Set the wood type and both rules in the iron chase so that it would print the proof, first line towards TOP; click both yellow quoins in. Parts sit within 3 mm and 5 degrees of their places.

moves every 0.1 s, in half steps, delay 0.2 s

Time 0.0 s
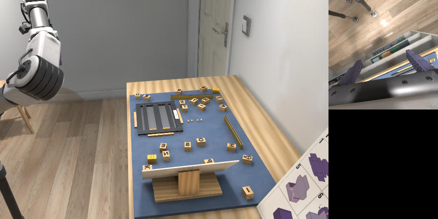C530 R396603497500600500518500598110e422574416

hold
R500494500
R500480500e500482500
R500464500e500464500
R500454500e500454500
R500452500e498454501
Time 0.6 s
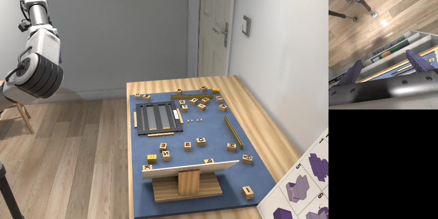C530 R396599497500600500518500598110e422570416

R500454500e498458501
R500462500e500462500
R500476500e504468499
hold
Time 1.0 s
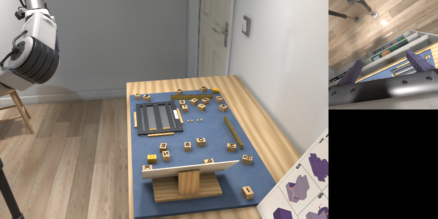C530 R396589497501600500518500598110e422561416

hold
hold
hold
hold
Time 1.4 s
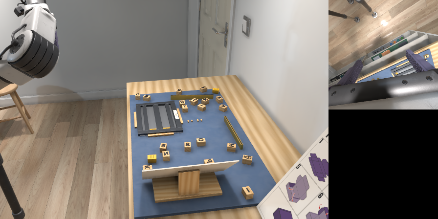C530 R396588497500600500518500598110e422559416

B501501500
B506505500
B514511500
B522519500
B530525500
